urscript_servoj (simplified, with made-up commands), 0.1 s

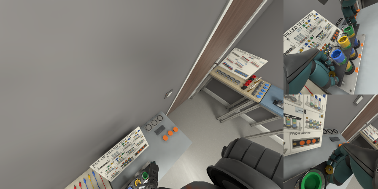R joints -35 -1 -43 84 -63 -77 122, 116 -63 108, 0 0 -100, 54 -84 0, 24, tips 8 27 123, 24 66 125, 7 66 125, -11 43 56. L joints 10 56 -103 101 -58 -38 103, 108 202 108, 1 0 -100, -77 64 0, 21, tips 22 -29 124, 24 -63 124, 4 -67 125, -10 -43 55. Torso joints 705. Base. Camera 217 -43 1058, 45 -34 -83, -60 -80 0
right: servoj([-0.6026, -0.0224, -0.7476, 1.4611, -1.1017, -1.3413, 2.1258])
right: rq_move(190)
right: set_thumb([0.008, 0.027, 0.123])
right: set_index([0.024, 0.066, 0.125])
right: set_middle([0.007, 0.066, 0.125])
right: set_ring([-0.011, 0.043, 0.056])
left: servoj([0.1780, 0.9816, -1.8015, 1.7659, -1.0173, -0.6632, 1.7939])
left: rq_move(199)
left: set_thumb([0.022, -0.029, 0.124])
left: set_index([0.024, -0.063, 0.124])
left: set_middle([0.004, -0.067, 0.125])
left: set_ring([-0.010, -0.043, 0.055])
set_torso([0.705])
set_base([0.000, 0.000, 0.0000])

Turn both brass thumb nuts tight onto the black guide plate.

right: servoj([-0.6020, -0.0241, -0.7463, 1.4603, -1.1008, -1.3419, 2.1265])
right: rq_move(153)
right: set_thumb([0.014, 0.020, 0.124])
right: set_index([0.025, 0.072, 0.125])
right: set_middle([0.007, 0.073, 0.125])
right: set_ring([-0.010, 0.041, 0.062])
left: servoj([0.1793, 0.9819, -1.8010, 1.7664, -1.0160, -0.6619, 1.7930])
left: rq_move(154)
left: set_thumb([0.015, -0.019, 0.124])
left: set_index([0.024, -0.073, 0.125])
left: set_middle([0.006, -0.073, 0.125])
left: set_ring([-0.010, -0.041, 0.062])
set_base([0.000, 0.000, -0.0004])
